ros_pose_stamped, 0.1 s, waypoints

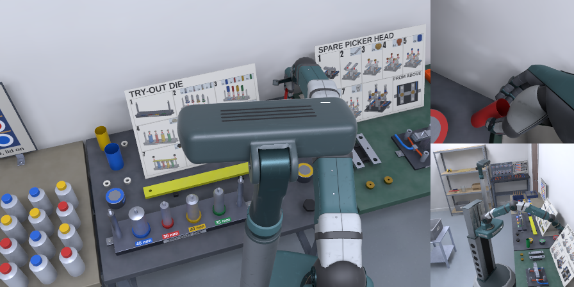R 795 190 78, 0 0 -100, 97 23 0, 33, tips 15 23 124, 21 71 126, 4 72 125. Base. Camera -363 160 1166, 61 16 -77, 24 -97 -1
pose: {position: {x: 0.7947, y: 0.1895, z: 0.0779}, orientation: {x: 0.620, y: 0.785, z: 0.000, w: 0.001}}
gripper: {position: 0.0332}
thumb: {thumb_x: 0.0153, thumb_y: 0.0233, thumb_z: 0.1243}
index: {index_x: 0.0213, index_y: 0.0709, index_z: 0.1256}
middle: {middle_x: 0.0037, middle_y: 0.0721, middle_z: 0.1252}
base: {forward: 0.0000, left: 0.0000, turn_left: 0.000}

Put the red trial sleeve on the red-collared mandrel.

pose: {position: {x: 0.7946, y: 0.1895, z: 0.0781}, orientation: {x: 0.619, y: 0.785, z: 0.001, w: 0.001}}
gripper: {position: 0.0189}
thumb: {thumb_x: 0.0152, thumb_y: 0.0305, thumb_z: 0.1243}
index: {index_x: 0.0213, index_y: 0.0612, index_z: 0.1251}
middle: {middle_x: 0.0037, middle_y: 0.0621, middle_z: 0.1252}
base: {forward: -0.0001, left: 0.0000, turn_left: 0.000}
